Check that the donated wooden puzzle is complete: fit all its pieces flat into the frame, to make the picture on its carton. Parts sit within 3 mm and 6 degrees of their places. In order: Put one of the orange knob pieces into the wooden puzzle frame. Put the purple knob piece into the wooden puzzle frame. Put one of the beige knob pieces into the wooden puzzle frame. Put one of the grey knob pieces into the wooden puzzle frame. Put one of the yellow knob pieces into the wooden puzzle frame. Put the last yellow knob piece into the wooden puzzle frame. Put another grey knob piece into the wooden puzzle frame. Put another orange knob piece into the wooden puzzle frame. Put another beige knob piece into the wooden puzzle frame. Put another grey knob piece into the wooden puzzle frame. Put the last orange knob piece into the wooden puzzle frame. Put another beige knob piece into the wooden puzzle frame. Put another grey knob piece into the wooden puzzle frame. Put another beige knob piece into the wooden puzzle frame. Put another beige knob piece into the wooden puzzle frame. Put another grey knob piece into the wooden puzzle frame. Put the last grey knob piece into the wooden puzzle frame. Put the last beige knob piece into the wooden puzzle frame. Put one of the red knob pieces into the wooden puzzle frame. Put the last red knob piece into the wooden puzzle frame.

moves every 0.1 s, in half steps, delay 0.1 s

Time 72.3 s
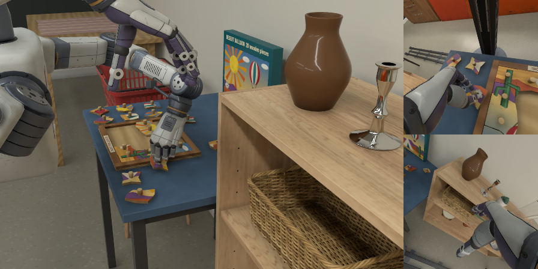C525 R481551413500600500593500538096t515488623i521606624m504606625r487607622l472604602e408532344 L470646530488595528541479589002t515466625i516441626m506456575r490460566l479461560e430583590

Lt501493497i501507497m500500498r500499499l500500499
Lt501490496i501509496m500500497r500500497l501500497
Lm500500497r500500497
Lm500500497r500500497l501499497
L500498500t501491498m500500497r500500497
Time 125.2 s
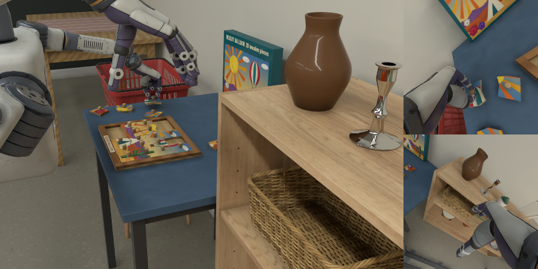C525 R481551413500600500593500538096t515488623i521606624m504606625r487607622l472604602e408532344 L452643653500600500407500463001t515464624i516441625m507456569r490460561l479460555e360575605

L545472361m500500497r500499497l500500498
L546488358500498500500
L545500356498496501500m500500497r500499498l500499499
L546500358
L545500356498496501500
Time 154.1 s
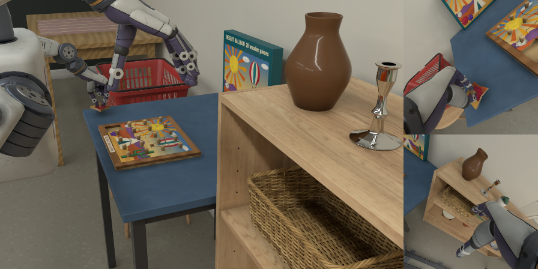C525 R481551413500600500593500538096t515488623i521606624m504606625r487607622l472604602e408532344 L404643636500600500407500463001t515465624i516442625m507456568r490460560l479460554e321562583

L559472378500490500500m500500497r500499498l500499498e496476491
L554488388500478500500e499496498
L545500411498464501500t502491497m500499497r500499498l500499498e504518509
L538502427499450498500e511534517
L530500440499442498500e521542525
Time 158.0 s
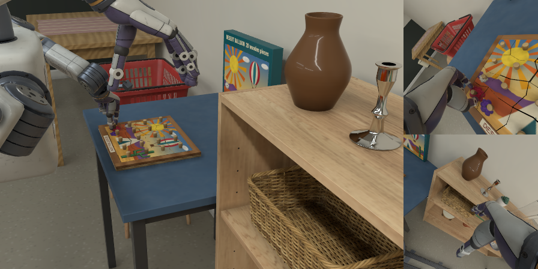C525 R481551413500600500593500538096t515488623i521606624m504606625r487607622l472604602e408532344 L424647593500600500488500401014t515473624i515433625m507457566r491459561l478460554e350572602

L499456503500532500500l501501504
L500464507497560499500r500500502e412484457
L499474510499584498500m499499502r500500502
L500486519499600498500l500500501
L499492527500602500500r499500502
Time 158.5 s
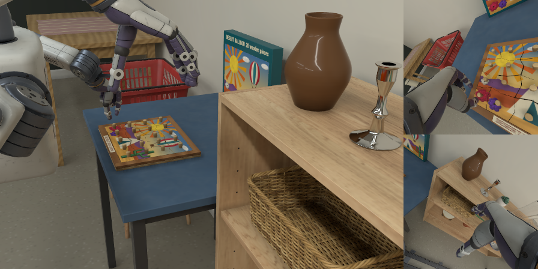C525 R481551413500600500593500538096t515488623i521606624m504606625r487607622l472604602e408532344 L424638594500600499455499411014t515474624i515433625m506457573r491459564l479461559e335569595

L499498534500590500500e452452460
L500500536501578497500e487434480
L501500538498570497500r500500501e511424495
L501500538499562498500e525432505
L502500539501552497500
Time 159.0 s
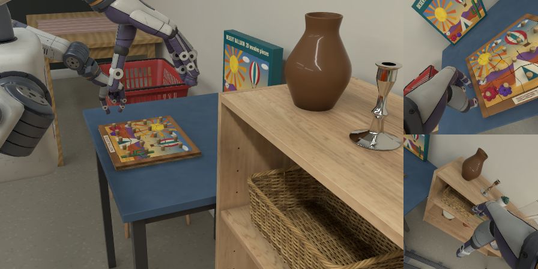C525 R481551413500600500593500538096t515488623i521606624m504606625r487607622l472604602e408532344 L424637601499600500407499462014t515474624i515432625m506456574r490460566l478461560e326556586

L500500540502548499500
L502500539501548497500
L501494549500556500500
L502486565500564500500
L502474584500566500500
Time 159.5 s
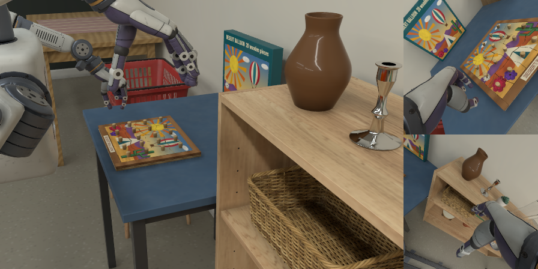C525 R481551413500600500593500538096t515488623i521606624m504606625r487607622l472604602e408532344 L424637611500600500400500503014t515474624i515432625m506456574r490460566l479461560e330556589

L503466603499552498500
L503458618499534498500
L502456628500516500500
L500460617
L500470588
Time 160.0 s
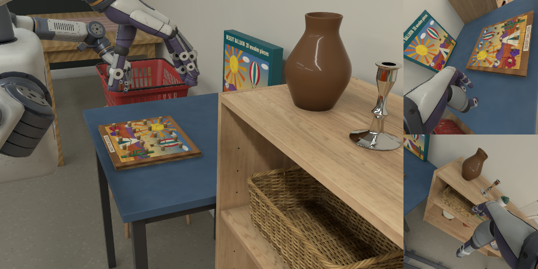C525 R481551413500600500593500538096t515488623i521606624m504606625r487607622l472604602e408532344 L425628636501600500408501539014t515474624i515432625m506456574r490460566l479461560e342567598

L498482556501500502500
L500492526
hold
hold
hold
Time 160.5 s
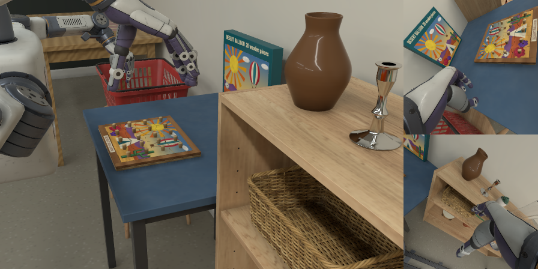C525 R481551413500600500593500538096t515488623i521606624m504606625r487607622l472604602e408532344 L424624648500600500408500539014t515474624i515432625m506456574r490460566l479461560e350570602

hold
hold
hold
hold
hold
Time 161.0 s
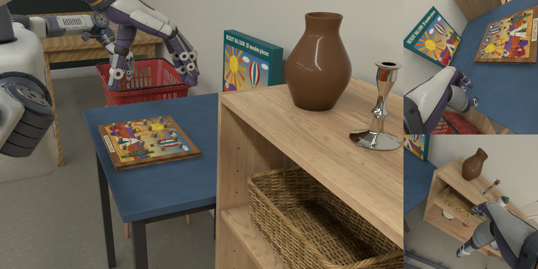C525 R481551413500600500593500538096t515488623i521606624m504606625r487607622l472604602e408532344 L424624648500600500408500539014t515474624i515432625m506456574r490460566l479461560e349570602

hold
hold
hold
hold
hold
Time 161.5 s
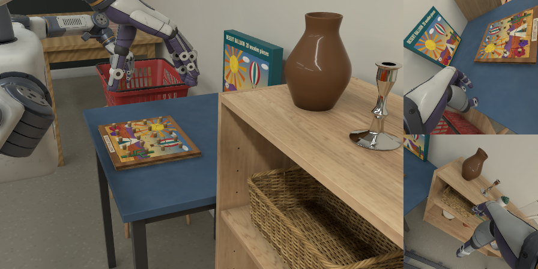C525 R481551413500600500593500538096t515488623i521606624m504606625r487607622l472604602e408532344 L424624648500600500408500539014t515474624i515432625m506456574r490460566l479461560e349570602

done
